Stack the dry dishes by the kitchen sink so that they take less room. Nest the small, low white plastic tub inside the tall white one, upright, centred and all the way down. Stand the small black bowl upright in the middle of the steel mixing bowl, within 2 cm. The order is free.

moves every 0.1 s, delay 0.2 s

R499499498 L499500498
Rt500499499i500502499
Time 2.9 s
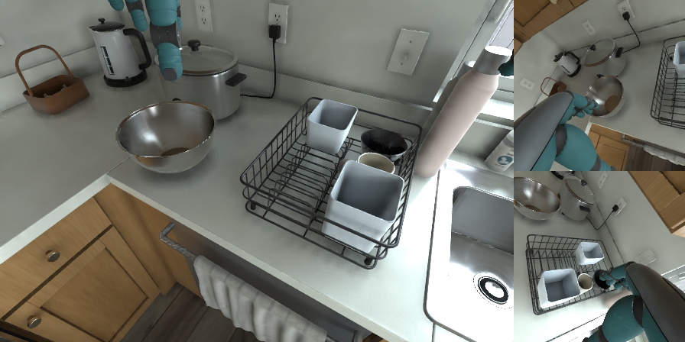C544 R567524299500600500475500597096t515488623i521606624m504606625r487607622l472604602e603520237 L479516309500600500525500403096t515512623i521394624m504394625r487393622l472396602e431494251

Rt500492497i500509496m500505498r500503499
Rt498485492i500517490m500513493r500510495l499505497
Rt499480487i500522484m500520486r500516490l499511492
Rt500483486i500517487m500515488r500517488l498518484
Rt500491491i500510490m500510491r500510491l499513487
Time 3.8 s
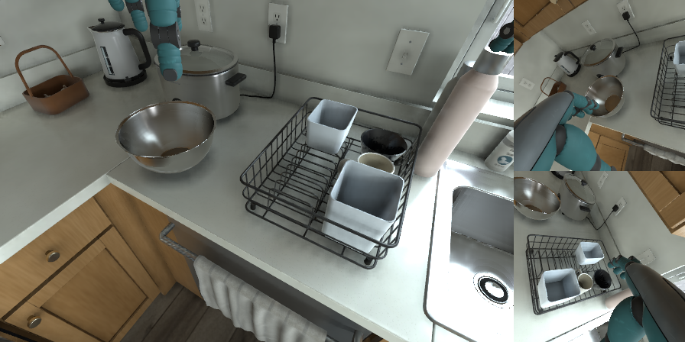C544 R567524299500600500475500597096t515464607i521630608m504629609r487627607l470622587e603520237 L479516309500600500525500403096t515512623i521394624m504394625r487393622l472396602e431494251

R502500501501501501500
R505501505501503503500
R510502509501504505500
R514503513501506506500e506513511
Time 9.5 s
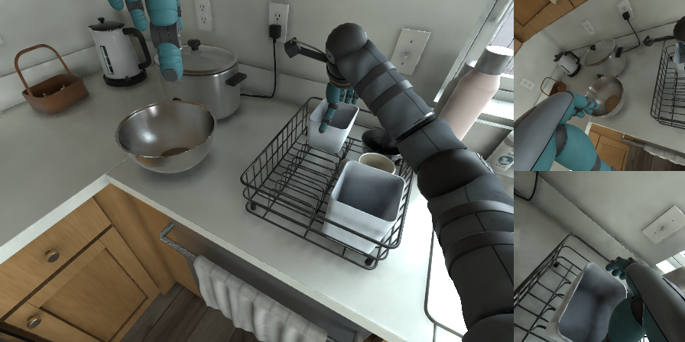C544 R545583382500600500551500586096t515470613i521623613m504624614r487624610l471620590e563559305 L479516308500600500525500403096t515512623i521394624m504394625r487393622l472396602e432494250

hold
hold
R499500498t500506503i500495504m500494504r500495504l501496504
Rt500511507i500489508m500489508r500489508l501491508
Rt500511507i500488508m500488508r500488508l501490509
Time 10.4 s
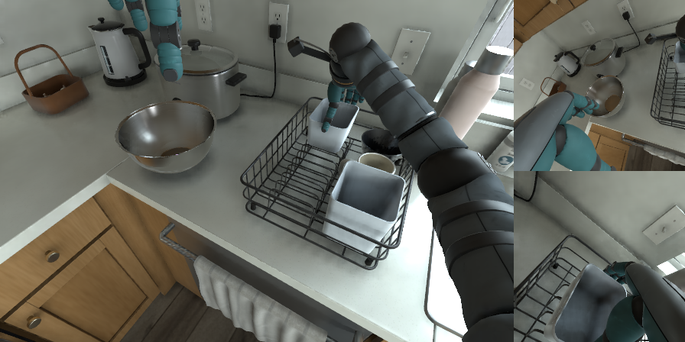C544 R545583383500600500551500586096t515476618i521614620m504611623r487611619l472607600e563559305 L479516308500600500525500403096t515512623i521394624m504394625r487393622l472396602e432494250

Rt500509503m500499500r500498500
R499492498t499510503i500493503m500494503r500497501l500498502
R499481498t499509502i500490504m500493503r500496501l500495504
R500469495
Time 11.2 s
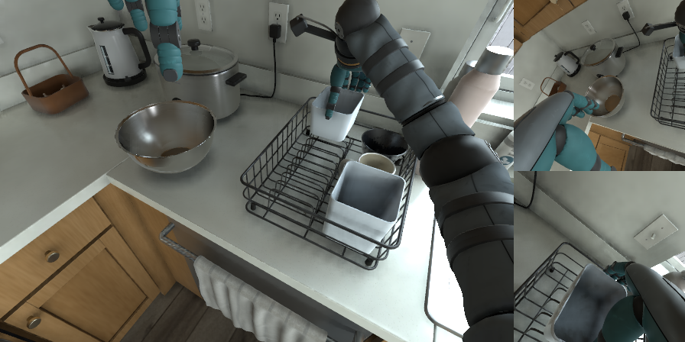C545 R545569380499600500551500586096t516482619i521614620m504612622r487612619l472604603e564552305 L479516308500600500525500403096t515512623i521394624m504394625r487393622l472396602e432494250

R504497450e530505486
R504499449500500499500e538491480
R503501449r501495502e540480476
R503502450e534478475 Le500501502
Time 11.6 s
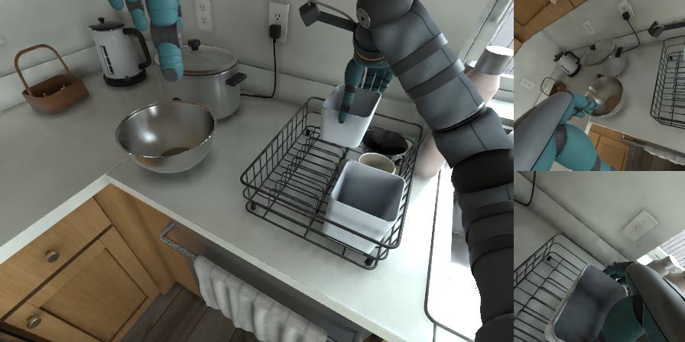C544 R547565360500600501551499586096t515482619i521614620m504612622r487612618l472604603e578553298 L479516308500600500525500403096t515512623i521394624m504394625r487393622l472396602e432494250

R503502452e528480475
R503501457498501501500e522484478
R502501464m501496501r500494502e516488482
R501501472e511490486
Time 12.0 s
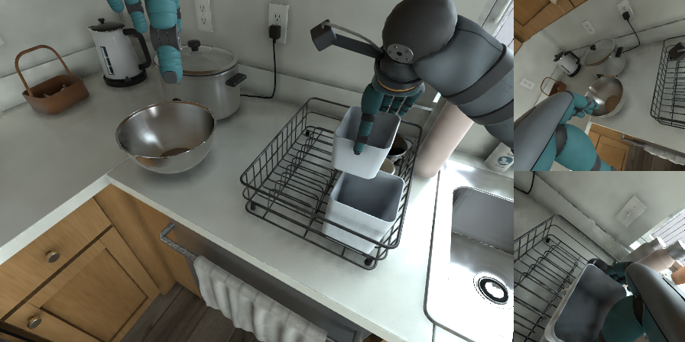C544 R549566340501600502551498586096t515482619i521614620m504612622r488612619l472604603e591545287 L479516308500600500525500403096t515512623i521394624m504394625r487393622l472396602e432494251

R500500479e507492490
R500500486
R499500493
hold
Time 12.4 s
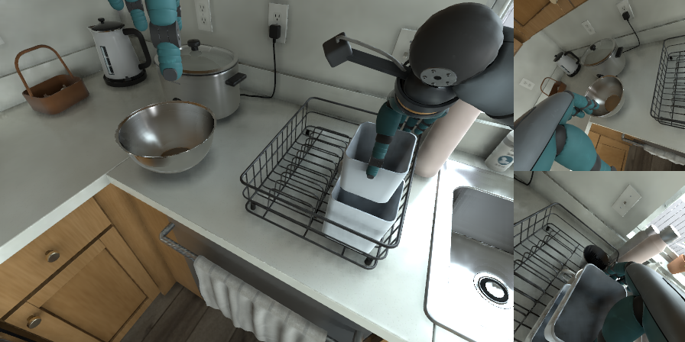C544 R550566328500600501551499586096t515482619i521614620m504612622r487612619l472604603e595541282 L479516308500600500525500403096t515512623i521394624m504394625r487393622l472396602e432494251

hold
Rt497506502i500491504r501493502
R500504497500499500500
R502512496
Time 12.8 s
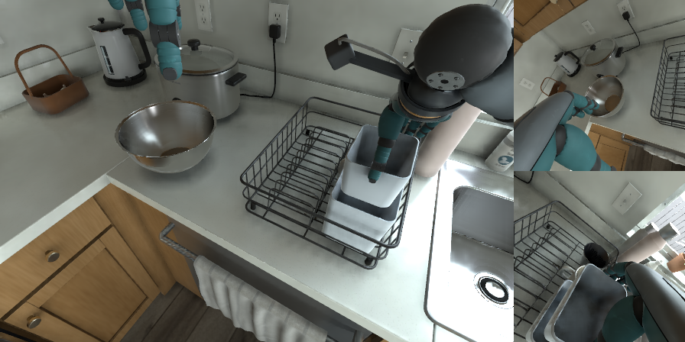C544 R550566328500600500551500586096t515482619i521614620m504612622r487612619l472604603e595541282 L479516308500600500525500403096t515512623i521394624m504394625r487393622l472396602e432494251

R503520496500499500500t497508502m500498500
R501525497
R499526498
R499524499
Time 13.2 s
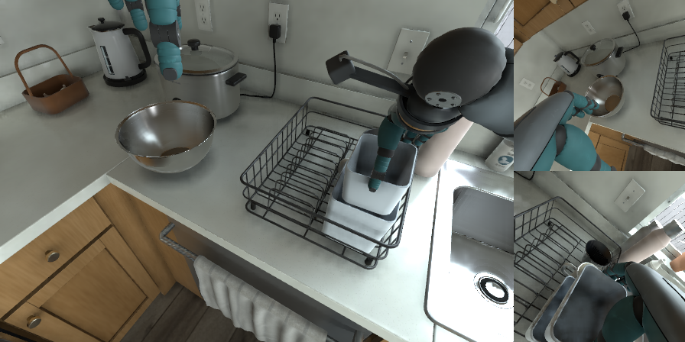C544 R551573327500600500550500587096t515481619i521614620m504612622r488611619l472604603e598544279 L479516308500600500525500403096t515512623i521394624m504394625r487393622l472396602e432494251

R499520499
R499516498
R499511498
hold
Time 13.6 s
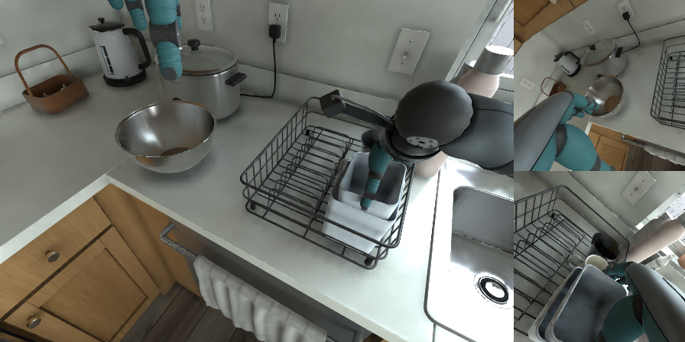C544 R551584327500600500550500587096t515481619i521614620m504612622r488611619l472604603e599547278 L479516308500600500525500403096t515512623i521394624m504394625r487393622l472396602e432494251

hold
Rt498507502i499492503r500494502
hold
hold
hold
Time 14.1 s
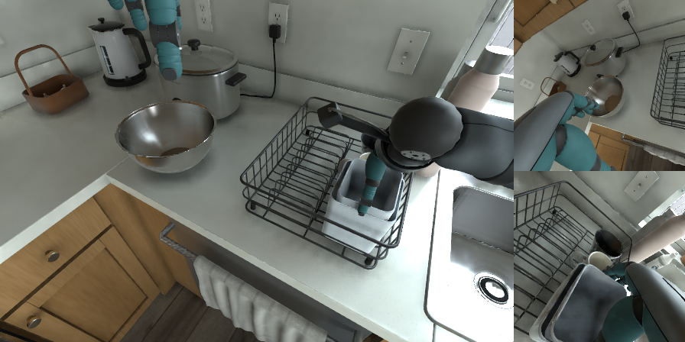C544 R551585327500600500550500587096t515481619i521614620m504612622r487611619l472604603e599548278 L479516308500600500525500403096t515512623i521394624m504394625r487393622l472396602e432494251

R500499499
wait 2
R499499499
hold
R499500499t501506501i500494502r500495502
Rt500502501i500498501m500499500r500498501
Rt499499500i500501500m500501500r500501500
Rt498498499i500501499m500502499r500501499l500502499
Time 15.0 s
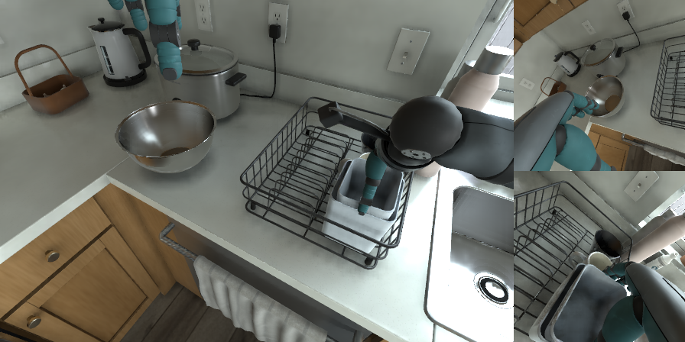C544 R551585327500600500550500587096t517481619i521614620m504612622r487612619l472604603e599548278 L479516308500600500525500403096t515512623i521394624m504394625r487393622l472396602e432494251

Rt499498499i500501499r500502498l500503498
Rt500498498i500502498m500503498r500502498l500503498
Rt499496498i500506496m500506496r500506496l501504497
Rt501495497i500505496m500506496r500507496l500509493
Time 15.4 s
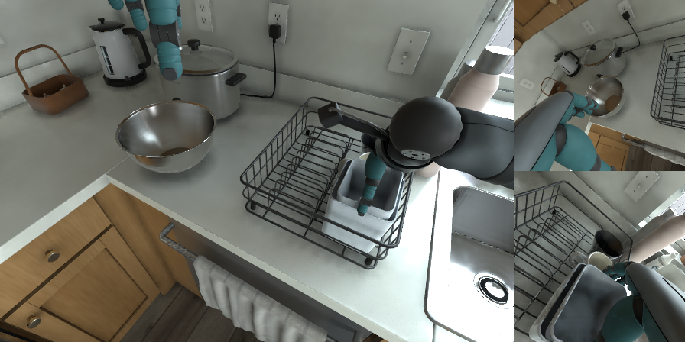C544 R551585327500600500550500587096t515478618i521616619m504614621r487613618l472605602e599548278 L479516308500600500525500403096t515512623i521394624m504394625r487393622l472396602e432494251

Rt499497498i500503498m500504497l500509493
Rt499499498i500500499
R499497499t500500499i500499500r500501499
R499485499l499504497
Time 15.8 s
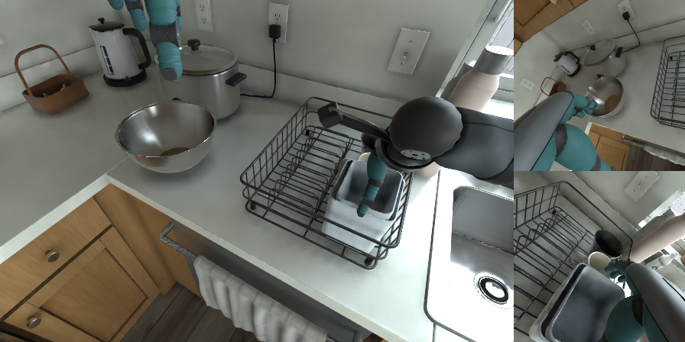C544 R551585327500600500550500587096t515474615i521621615m504620617r487620614l473611597e599548278 L479516308500600500525500403096t515512623i521394624m504394625r487393622l472396602e432494251

R500474501501501499500
R503476511500504499500l499504496
R506484520500507500500
R507491520500508500500
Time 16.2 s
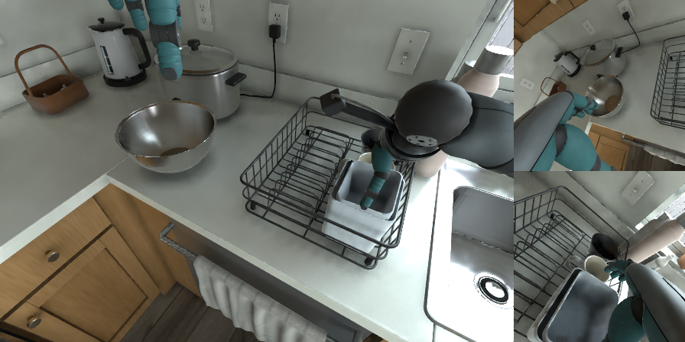C544 R551578329501600501551499586096t515474615i521620615m504620617r487621613l472615594e597546280 L479516308500600500525500403096t515512623i521394624m504394625r487393622l472396602e432494251

R505495516500506500500e493495508
R503498508
R500499501501501500500
hold
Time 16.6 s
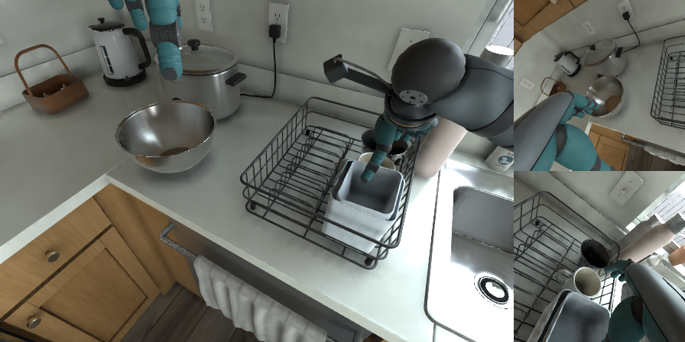C544 R554575337500600499559500580096t515474615i521620615m504620617r487621613l472614595e595544283 L479516308500600500525500403096t515512623i521394624m504394625r487393622l472396602e432494250

hold
hold
Rt500501501i500498502m500499500r500498501
Rt500505504i501494505m501496503r500481504l499497502
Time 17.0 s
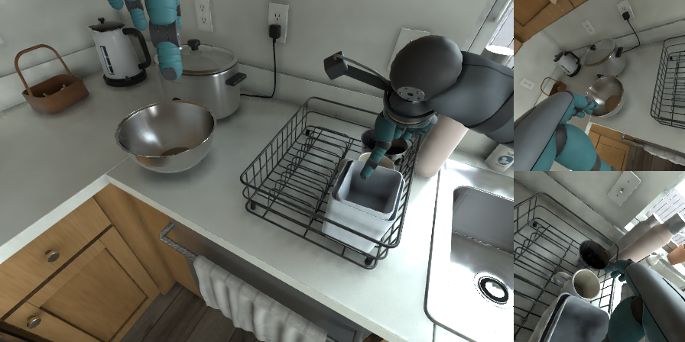C544 R554575337500600500560500580096t515474615i521620615m504620617r487621613l472614595e595544283 L479516308500600500525500403096t515512623i521394624m504394625r487393622l472396602e432494251

Rt500510507i502491507m502491506r501438494l502463512
Rt501512507i503490507m502488508r502425467l506432494
Rt503509505i502491505m502490506r503445451l506433465
Rt500506502m501494503r501479464l503464454
Ri500497501r501497486l501492472
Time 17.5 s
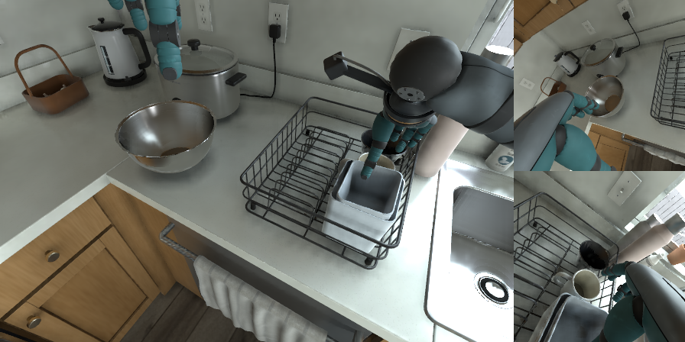C544 R554575337500600500560500580096t516485622i524609623m506609625r489543585l477547591e595544283 L479516308500600500525500403096t515512623i521394624m504394625r487393622l472396602e432494251

Rr500500498l501500492
Rt499500500r501500498l501500498
R500499499t499507501i500499500m500498500r500500495l501500497
R502500505501503499500t500513502i500494500m500492500
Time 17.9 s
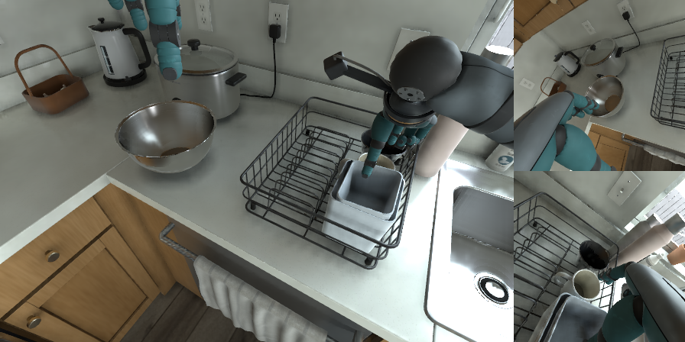C544 R554575337500600500560500580096t515488623i524602625m506606625r490540570l478538563e595544283 L479516308500600500525500403096t515512623i521394624m504394625r487393622l472396602e432494251

R504501512503507498500t500516501i500491500m500488500
R505501517503510497500t500513500i500493499m500488500
R505501518503510497500t500511500i500492499m500488500
R505501518504510497500t500512500i500490500m500488500
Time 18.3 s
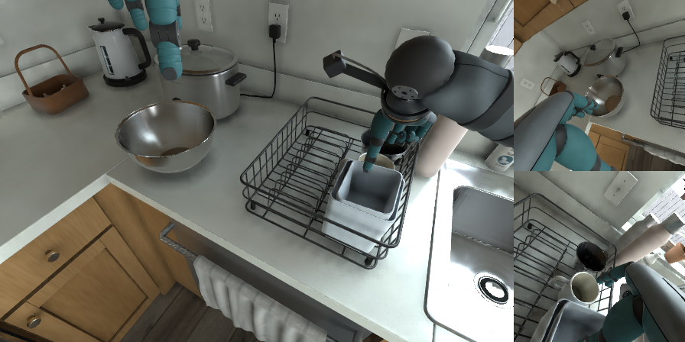C544 R556575342502600502565497576078t515502625i524594626m506597625r490540566l479539560e592544286 L479516308500600500525500403096t515512623i521394624m504394625r487393622l472396602e432494251

R506501518504510496500t500515500i500489500m500488500
R506501518503510496500t500513500i500488500m500488500
R505501518503510497500t500510500i500489500m500488500
R505501519503510497500t500507500i500488500m500488500
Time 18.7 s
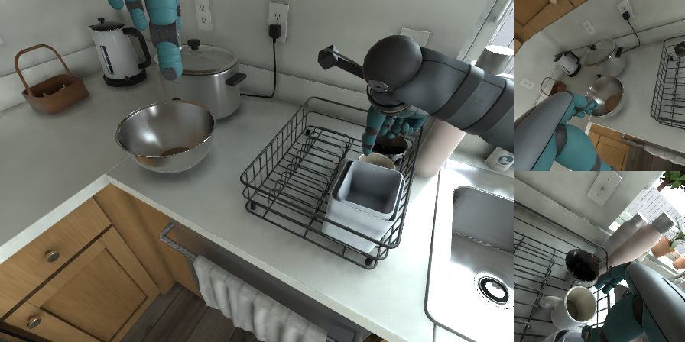C544 R559576350508599506576490564049t515518625i523582626m506582625r490540566l479539560e587544291 L479516308500600500525500403096t515512623i521394624m504394625r487393622l472396602e432494250

R505502519503510496500t500502500i500494500m500495500
R505503518503510496500t500503500i500494500m500494500
R506504518503510496500t500506499i500496499m500496499l500501499
R506507518503509495500t500501500i500498500m500498500l500501500
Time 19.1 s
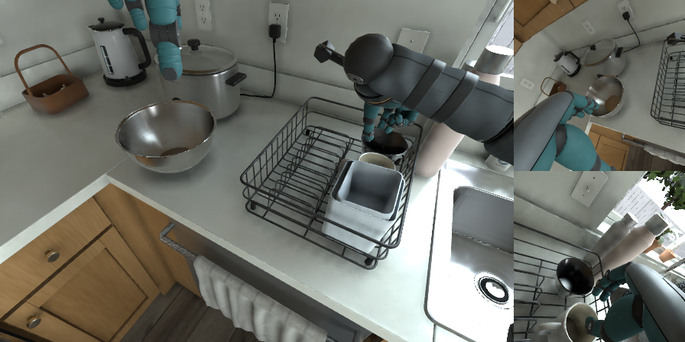C544 R562577360514599508584484551030t515525625i523570626m506570626r490540566l479539560e580545297 L479516308500600500525500403096t515512623i521394624m504394625r487393622l472396602e432494250

R505510519502509496500t500506498i500496499m500497499
R505514519502510496500t500498500i500499500m500499500
R505518518502510496500
R504522516502508496500m500501500e474507511
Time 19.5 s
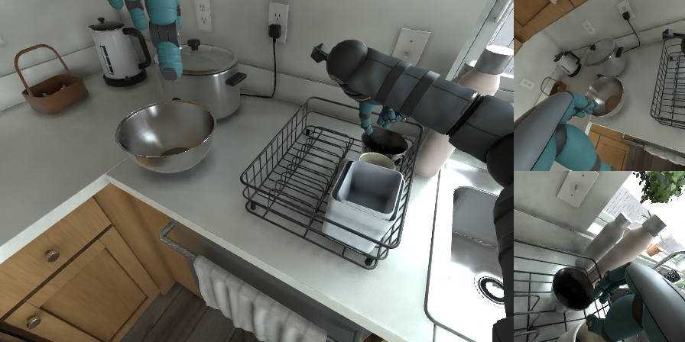C544 R565581369521597508590477538021t515530624i524565625m506566625r490540566l479539560e571546302 L479516308500600500525500403096t515512623i521394624m504394625r487393622l472396602e432494250

R504524513502507497500i500501500
R503520508502505497500
R501516504501503498500
R500508502
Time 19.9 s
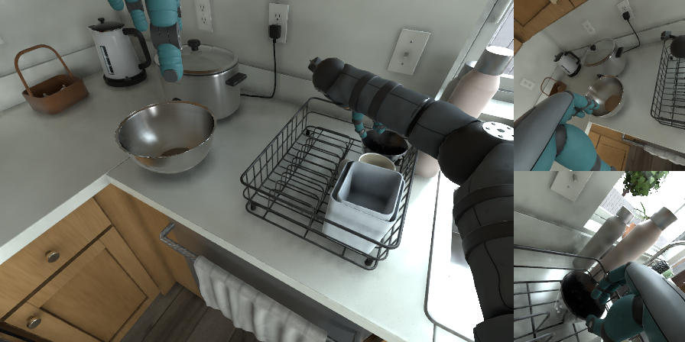C545 R568592376528596507592471525024t515527624i524566625m506566625r490540566l479540560e562551306 L479517308500600500525500403096t515512623i521394624m504394625r487393622l472396602e432494250

hold
hold
hold
hold
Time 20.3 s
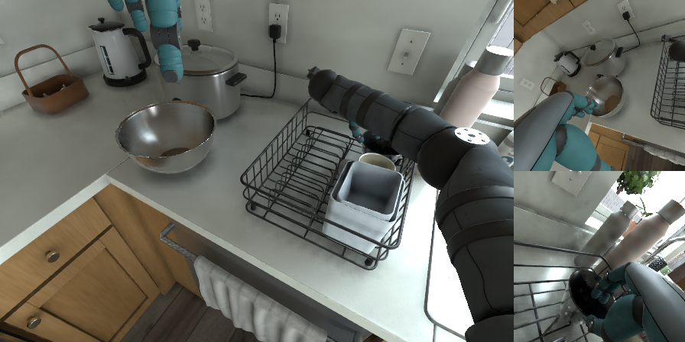C544 R568595377529596507592470524024t515527624i524566625m506566625r490540566l479540560e560552306 L479516308500600500525500403096t515512623i521394624m504394625r487393622l472396602e432494250

hold
R499499497
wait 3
R501508498
R503517498501501500500
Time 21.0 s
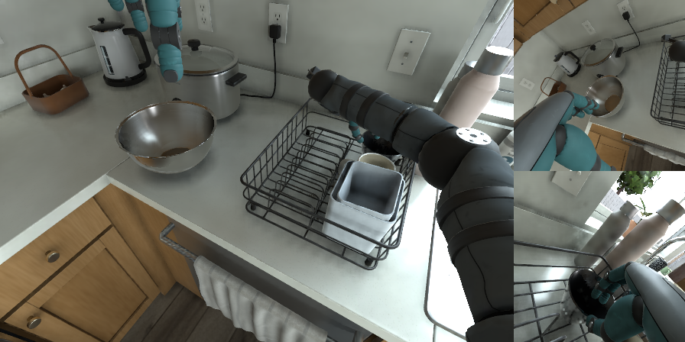C544 R568595377529596507592471524024t515527624i524566625m506566625r490540566l479540560e561552306 L479517308500600500525500403096t515512623i521394624m504394625r487393622l472396602e432494250

R504520498
R504518498
R503515498
R502510498
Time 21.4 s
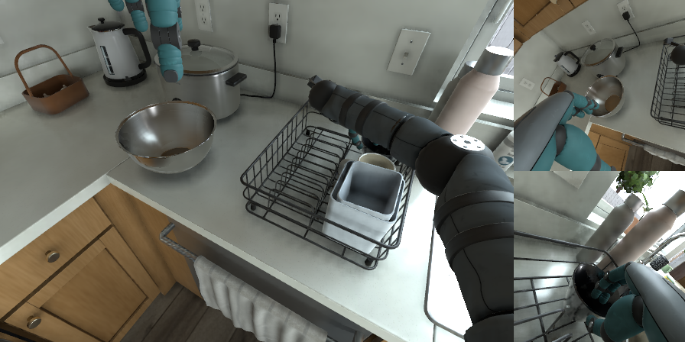C544 R569602377529596507593471523024t515527624i524566625m506566625r490540566l479540560e561556306 L479517308500600500525500403096t515512623i521394624m504394625r487393622l472396602e432494250

R500505498
hold
hold
hold
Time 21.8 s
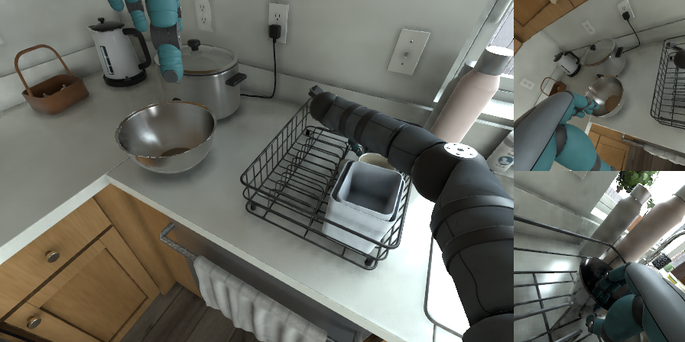C544 R570606377529596507593470523024t515527624i524566625m506566625r490540566l479540560e560558306 L479517308500600500525500403096t515512623i521394624m504394625r487393622l472396602e432494250

Rt500504500i500496500m500496500
hold
Rt500504500i500496500m500496500
Rt500503500i500496500m500496500
Rt500503500i500496500m500496500
Rt500503500i500496500m500496500
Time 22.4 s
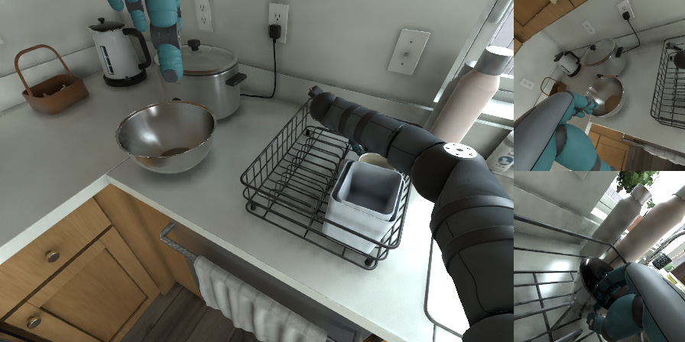C544 R570606377529596507593470523016t515531624i524562625m506562625r490540566l479540560e560557306 L479517308500600500525500403096t515512623i521394624m504394625r487393622l472396602e432494250

Rt500503500i500496500m500496500
Rt500503500i500496500m500496500
Rt500504500i500496500m500496500
Ri500495500m500496500
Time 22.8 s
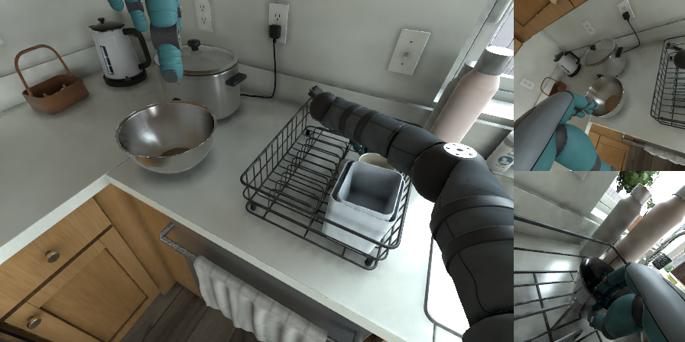C544 R570606377529596507593470523007t515535624i524557625m506557625r490540566l479540560e560557306 L479517308500600500525500403096t515512623i521394624m504394625r487393622l472396602e432494250

Rt499500500i500495500m500496500
Rt500507498i499497499m500498499
Rt502522491i497490495m499492495r500500498l500500498
Rt505535482i496485492m498486491r500500497
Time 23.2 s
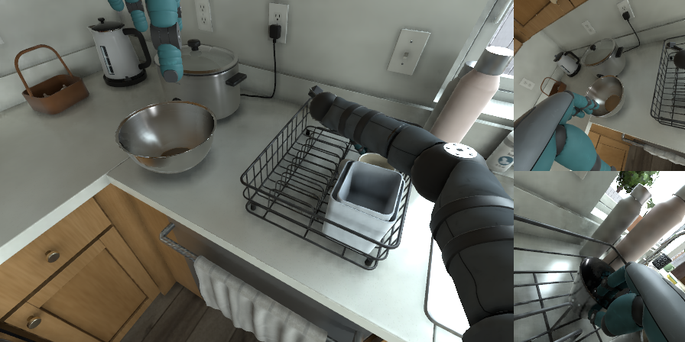C544 R570606377529595508593470523002t515536624i524553626m506553625r490540566l479540560e560557306 L479517308500600500525500403096t515512623i521394624m504394625r487393622l472396602e432494250

R499491498500499500500t505537479i496482490m498485490l501500497 L496500498
R499478498500497500500t505536480i496481491m498484491r500500497 L490500496
R499463497500495500500r500500497l501501498 L487499495
R499451497500493500500t505534481i496480490m497483490l501500498e513476497 L488499494
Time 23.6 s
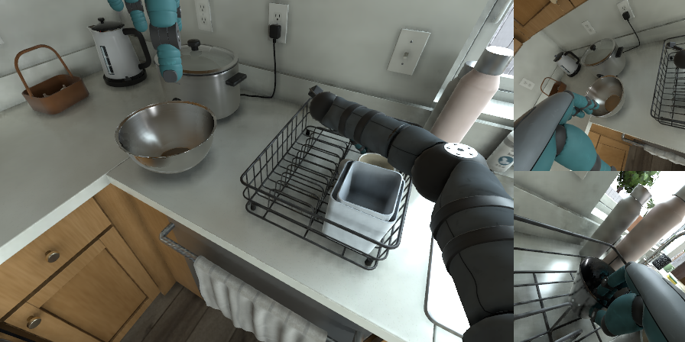C545 R570602377528596508592471525000t516540623i523553625m508552624r490540563l479540557e562556305 L477517308500600500525500403096t515512623i521394624m504394625r487393622l472396602e430494249

R500444497500492500500m499482488r500500497l500500498e512473495 L492500495
R499443497500491499500e508475496
R490448498500489499500t506533482r500501497l500500498e502478498
R477456499501486499500e499482498
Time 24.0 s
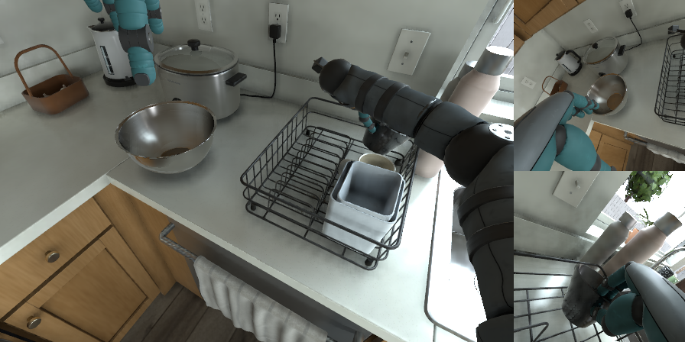C544 R570582377527596510589471534000t515541623i523554625m506553625r490540560l479540554e569544303 L474516307500600500525500403096t515512623i521394624m504394625r487393622l472396602e428494248

R463470498501483499500r500501498l500501498e495487500
R453485498501481499500
R448496498501481499500 L499499498
R446500498501481499500r500501499l500501499
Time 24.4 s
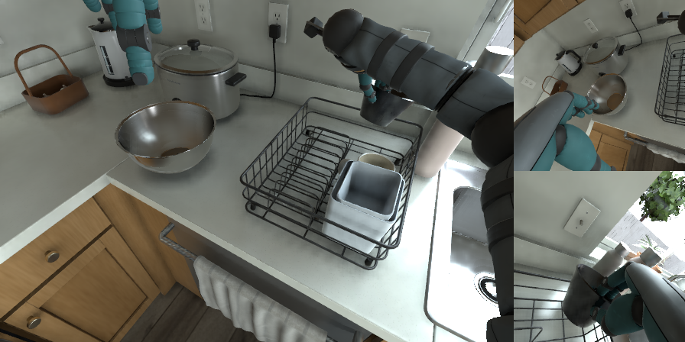C544 R555566377524595518577470557000t515541623i523554625m505553625r490541557l478541552e568538303 L474516307500600500525500403096t515512623i521394624m504394625r487393622l472396602e428495249

R446502498501481499500
R446502498501481499500
R446501498501481500500i495479489r500501499e479499507
R446500498501481500500e480497505
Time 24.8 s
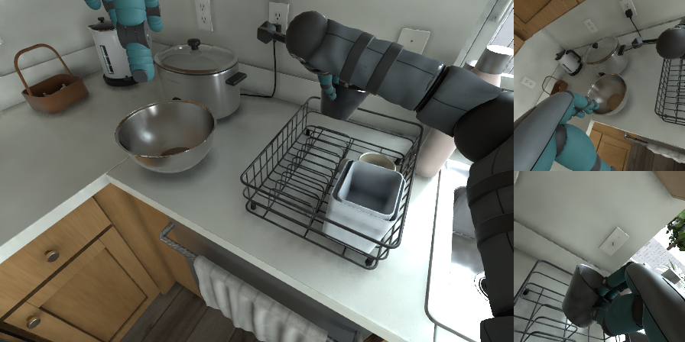C545 R532567377520595526557468576000t515541623i523554625m505553625r490542557l478542551e562539305 L474516307500600500525500403096t515512623i521394624m504394625r487393622l472396602e428494249

R447501498501481500500
R447501499501481500500
R447501499502481500500
R447501498502481500500
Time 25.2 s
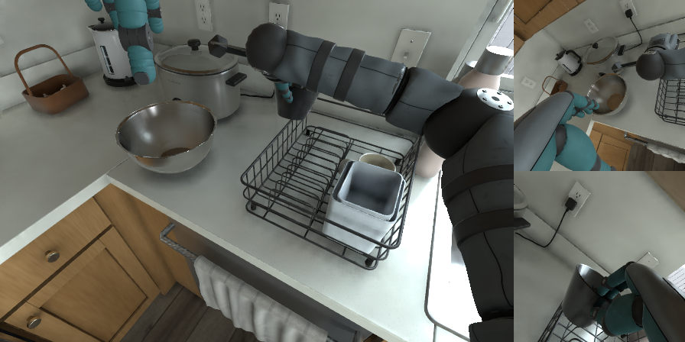C544 R511568378512595530535467588000t515541623i524554625m505553625r490542556l478542551e553539307 L474516307500600500525500403096t515512623i521394624m504394625r487393622l472396602e428494249

R447501498502481500500e475501502
R447501499502481500500e473500501
R448500499502481500500e470502501
R448501499502481500500e471504499
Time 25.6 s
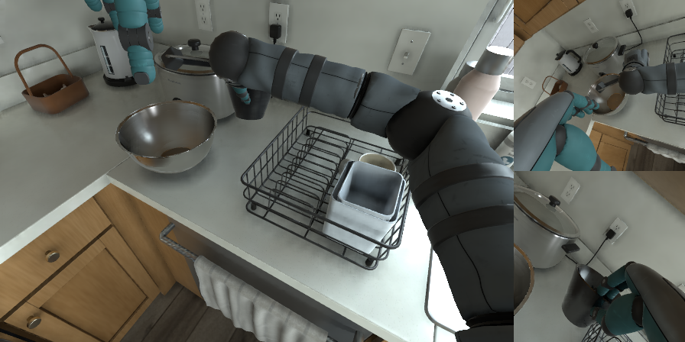C545 R487569378503594534509466594000t515541623i524553625m505553625r490542556l478542551e542540308 L474516307500600500525500403096t515512623i521394624m504394625r487393622l472396602e428494249

R449501499502482501500e468505498
R449501499501482501500e466505495
R454500499501483501500e468505493
R461500499502485501500e469505493
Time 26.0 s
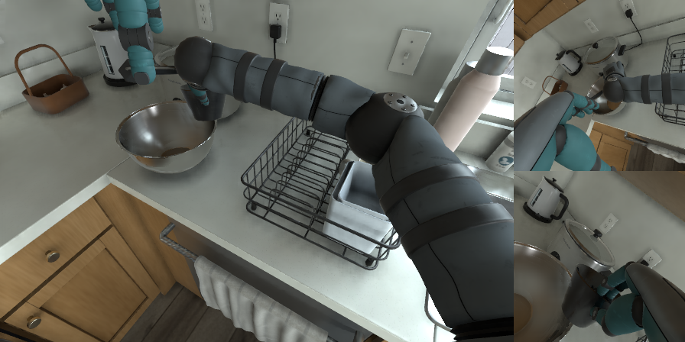C545 R463570378494593535482464592000t515541623i524553625m505553625r490542556l478542551e529541307 L474516307500600500525500403096t515512623i521394624m504394625r487393622l472396602e428494249

R470500499502488501500e472504493
R478500499501491501500
R487499499501495501500t506532483i494479489m499481488r499501500
hold
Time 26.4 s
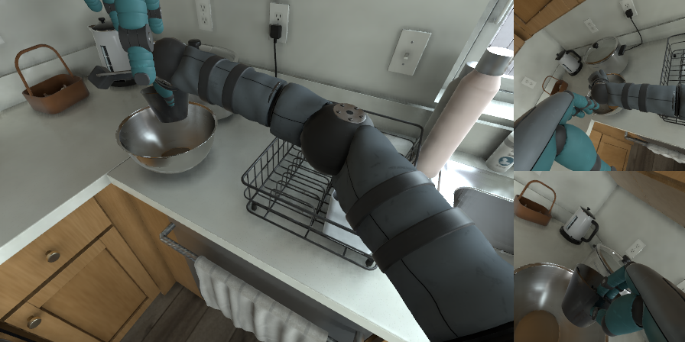C544 R446571378486593534463463586000t515541623i524553625m505553625r490542556l478542551e518543304 L474517307500600500525500403096t515512623i521394624m504394625r487393622l472396602e429494248

R501499498
hold
hold
hold
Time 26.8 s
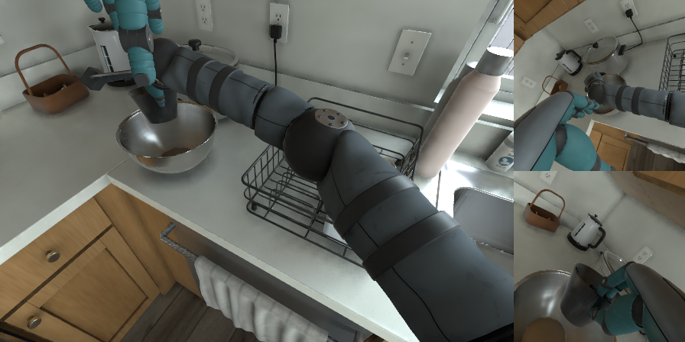C544 R443571379485593534461463584000t515540623i525553625m507553625r490543556l478542551e516543303 L474517307500600500525500403096t515512623i521394624m504394625r487393622l472396602e428494249

R502498498501500500500
R504499498 L501499498
L502499497
hold
Rt507533482
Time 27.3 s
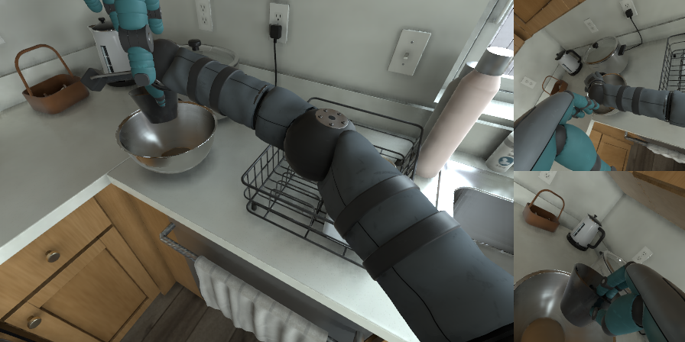C544 R444571379485593534461463584000t515540623i525553625m507553625r490543556l478542551e517543303 L474516306500600500525500403096t515512623i521394624m504394625r487393622l472396602e429494248

hold
hold
R502507498
R502519499i494479488m498480487 L501500499
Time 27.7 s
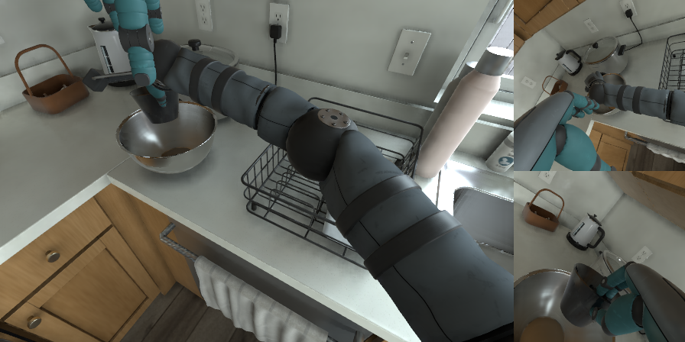C544 R444571379485593534461463584000t515540623i525553625m507553625r490543556l478542551e517543303 L475516306500600500525500403096t515512623i521394624m504394625r487393622l472396602e429494248

R501530500
R501537501
R501540501
R501540501500499501500
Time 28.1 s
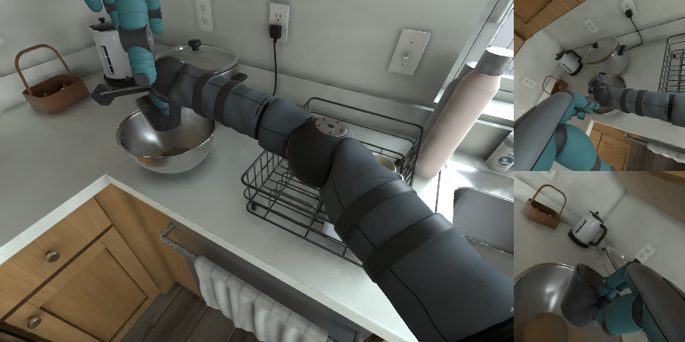C544 R444581380485593534461463584000t515541623i522553625m506553625r490543556l478542551e517550304 L475516306500600500525500403096t515512623i521394624m504394625r487393622l472396602e428494249

R501538500
R502537499t508532483
R502531497
R503525495
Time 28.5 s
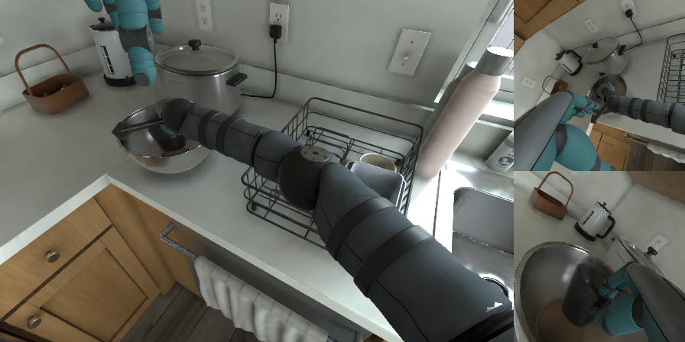C545 R444599381484593534461463584000t515541623i522553625m506553625r490543556l478542551e514559301 L475516306500600500525500403096t515512623i521394624m504394625r487393622l472396602e429494248

R504518494
R504513494
R503508495
R503503497
